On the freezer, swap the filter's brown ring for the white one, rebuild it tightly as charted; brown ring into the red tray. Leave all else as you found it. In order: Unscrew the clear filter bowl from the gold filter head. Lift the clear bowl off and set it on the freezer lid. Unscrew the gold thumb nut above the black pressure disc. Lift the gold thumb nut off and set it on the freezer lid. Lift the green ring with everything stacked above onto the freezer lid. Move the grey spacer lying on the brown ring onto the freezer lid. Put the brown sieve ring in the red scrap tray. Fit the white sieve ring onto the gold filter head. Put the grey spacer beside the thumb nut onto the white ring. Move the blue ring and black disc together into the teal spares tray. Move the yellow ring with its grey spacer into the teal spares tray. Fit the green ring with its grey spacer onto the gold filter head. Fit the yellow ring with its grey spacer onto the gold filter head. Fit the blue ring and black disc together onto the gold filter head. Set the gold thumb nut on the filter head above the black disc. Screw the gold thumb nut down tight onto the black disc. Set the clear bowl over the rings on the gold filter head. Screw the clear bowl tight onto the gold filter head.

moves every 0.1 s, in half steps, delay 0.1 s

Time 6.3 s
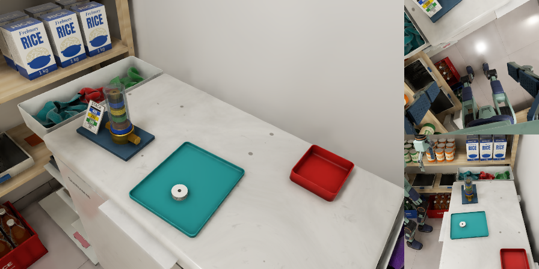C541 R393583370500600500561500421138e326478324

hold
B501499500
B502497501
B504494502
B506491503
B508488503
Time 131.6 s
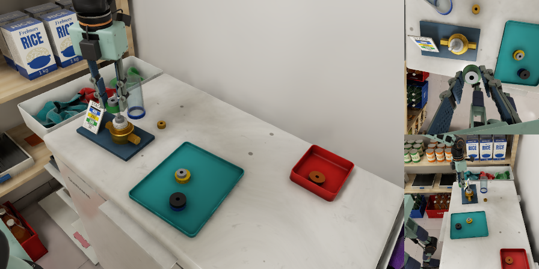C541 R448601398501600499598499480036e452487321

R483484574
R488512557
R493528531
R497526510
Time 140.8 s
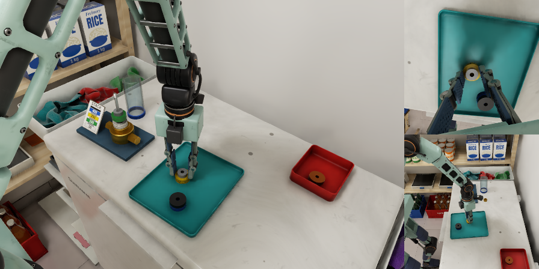C541 R490641377501600499598499480041e475499328

hold
hold
R500504500
R500510500
R500514500
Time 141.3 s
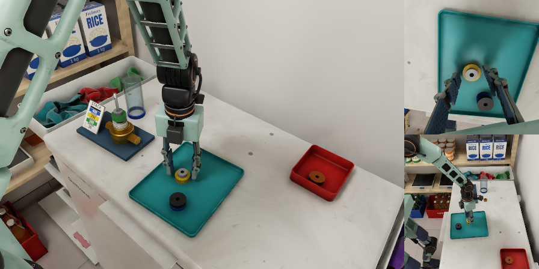C541 R490641377501600499598499480051e475499329

R500516500
R500512500
hold
hold
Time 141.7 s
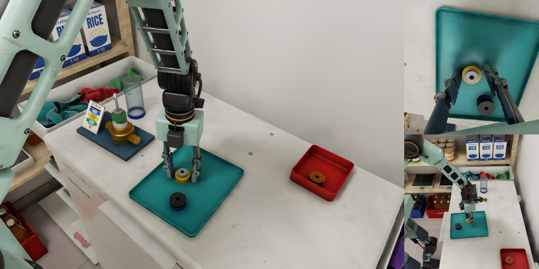C541 R490644377501600499598499480051e476501330

R500500500502500501475
hold
hold
hold
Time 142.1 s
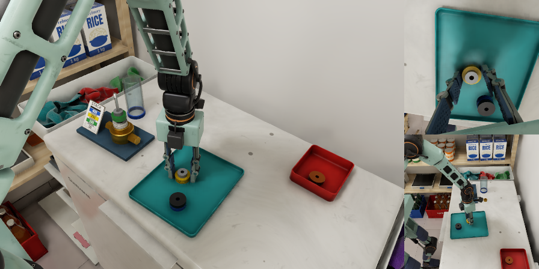C541 R490644377501600500598499480039e476501330

hold
hold
hold
hold
R500486500
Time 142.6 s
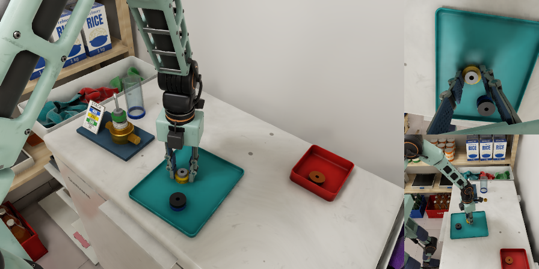C541 R490644377501600500598499480036e476501330

R498470501
R482444514
R466424526
R452416537498500499500
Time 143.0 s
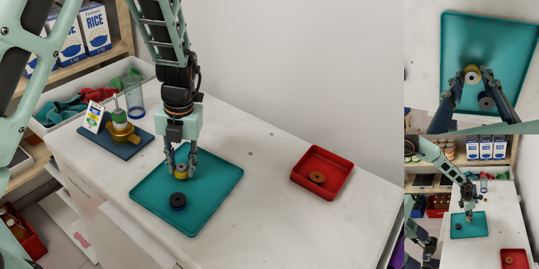C541 R488638378501600500598499479036e474498327

R443418542
R439420547
R435422548
R435424548
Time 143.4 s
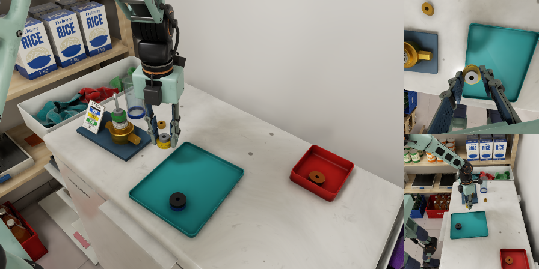C541 R477620387501600499598499479036e464491323

R434428550
R431430553
R429436555
R426444556
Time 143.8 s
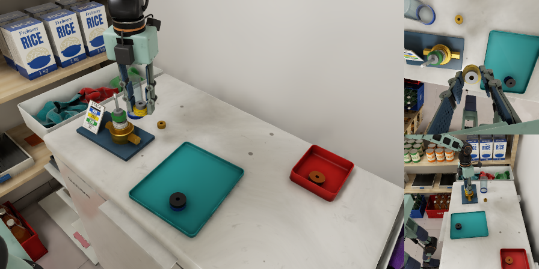C541 R462604398501600499598499479036e457489323

R426456558e486516529
R437492549
R455526535
R478538519
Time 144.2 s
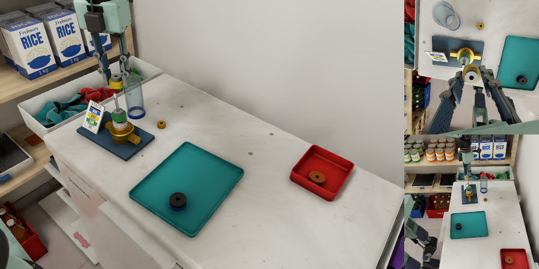C541 R447596410501600499598498480036e453492330

R494530507
R501518498
hold
hold
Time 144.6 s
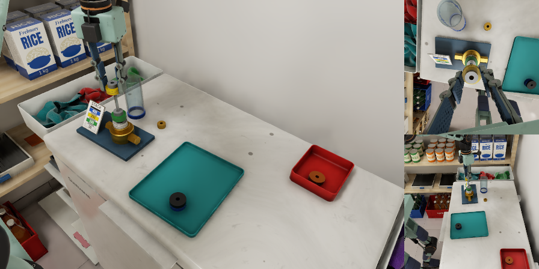C541 R444602413501600499598499479036e453495333

hold
R500502500
R500506500
R500510500
R500510500
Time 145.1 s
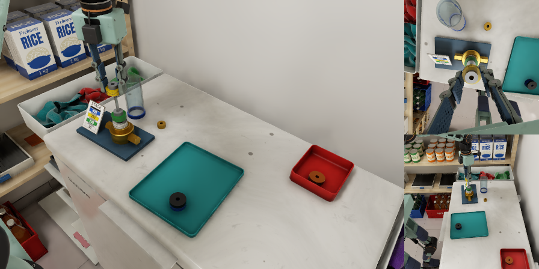C541 R444603412501600499598499480036e453495334

R500510500
R500512500
R500512500
R501510498
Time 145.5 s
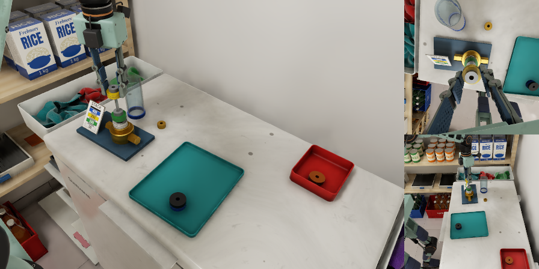C541 R444605412501600499598499480036e453496334

R501510498
R500510500
R499512502
R499500502
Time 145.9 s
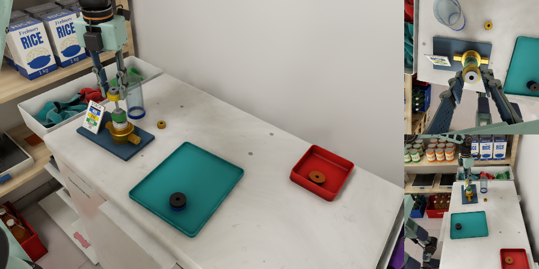C541 R444606412501600499598499480036e453496335

hold
hold
hold
hold
R500500500
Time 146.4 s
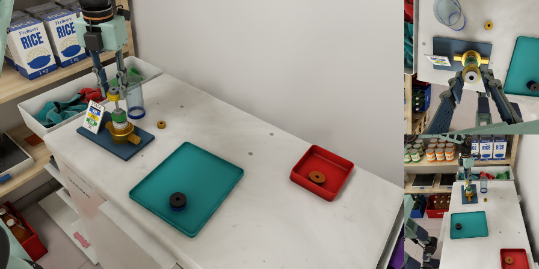C541 R444607412501600499598499480036e453496335

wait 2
R498502499
hold
R501502498
hold
R502500499
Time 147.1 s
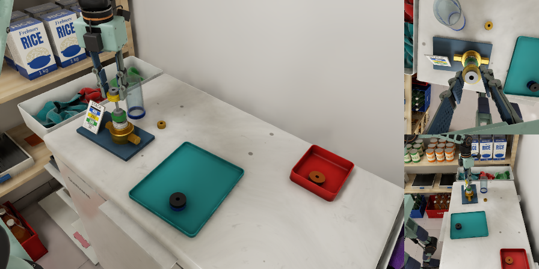C541 R444607412501600499598499480036e453496335

hold
R502500501
R501502502
R501502504
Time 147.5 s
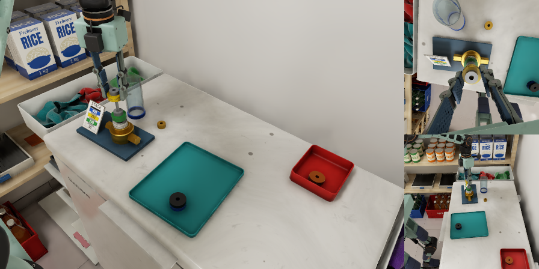C541 R444607412501600499598499480036e453496335

R497500503
R498500501
R498500499
R501502498
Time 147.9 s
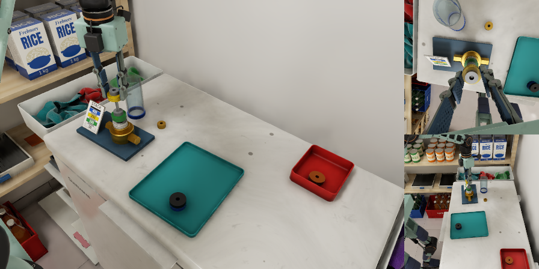C541 R444607413501600499598499480036e453497335

hold
hold
hold
R500502500
R500506500
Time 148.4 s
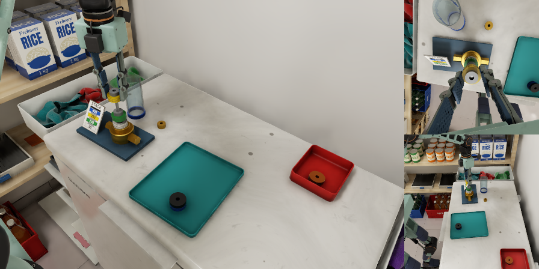C541 R444607412501600499598499480036e453496335

R500510500
R500512500
R500512500
R500512500
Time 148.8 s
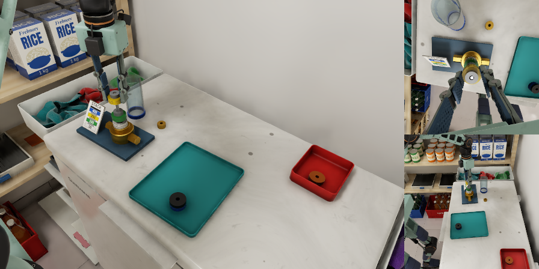C541 R444610412501600499598499480036e453497336

R500510500
hold
hold
hold
R500508500
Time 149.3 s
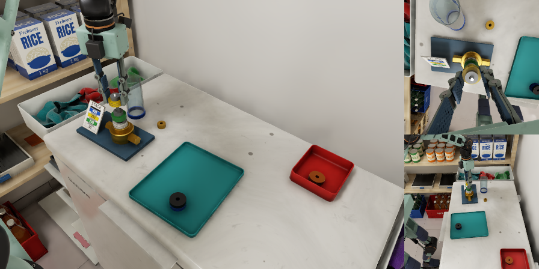C541 R444611412501600499598499480036e453498337

R500518500
R500526500
R500528500
R500522500
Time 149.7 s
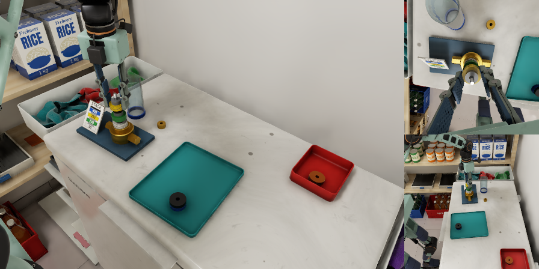C541 R444615412501600499598499480036e454499338

R500514500
R500506500
hold
hold
R500502500500500500515
